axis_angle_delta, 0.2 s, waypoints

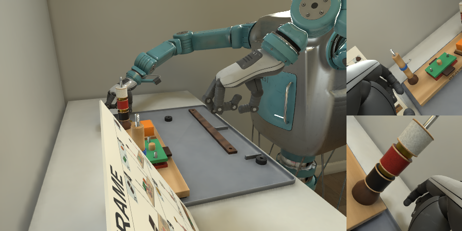R 670 -177 51, 21 11 -97, 88 40 24, 48, tips 15 3 124, 15 88 124, 6 44 74. L 469 280 198, -3 -19 -98, -99 15 0, 17, tips 17 -24 106, 17 -70 107, 6 -44 74. Base. Camera 708 698 384, -26 -89 -37, -96 28 -1

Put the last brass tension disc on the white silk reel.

right position: -2.0 -0.7 -0.4; rotation: 0.58 0.80 0.14 12.8; gripper: 2.6; thumb: 0.1 1.6 -1.8; index: 0.1 -1.2 -1.7; middle: 0.0 0.0 -0.2
left position: -0.1 0.0 0.0; rotation: -0.86 -0.51 0.00 0.5; gripper: 1.9; index: 0.0 -0.1 0.1; middle: 0.0 0.0 0.0
base: 0.0 0.0 0.0
